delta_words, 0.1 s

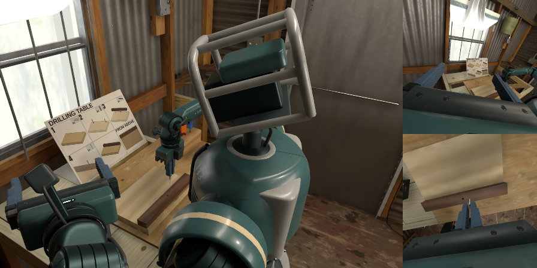R -95 666 872, -3 100 2, 50 0 87, 6. L -212 297 372, -49 7 87, 87 1 49, 110. Base. Camera 1702, 1 50 87, 100 -3 0

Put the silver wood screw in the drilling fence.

R left 9 down 17 near 23 tipnear 1 tipright 2 close 6 L right 0 B500500500
